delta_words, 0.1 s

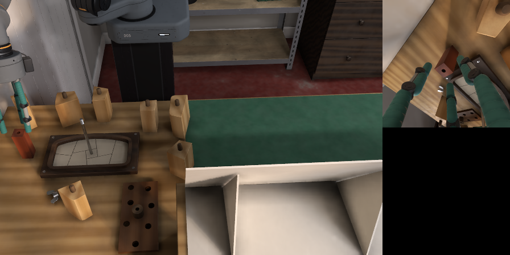R -484 756 729, 2 94 -33, -5 34 94, 60. Base. Camera 1718, 0 73 69, 100 1 0

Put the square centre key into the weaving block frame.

R down 18 near 2 tipaway 0 B500500500
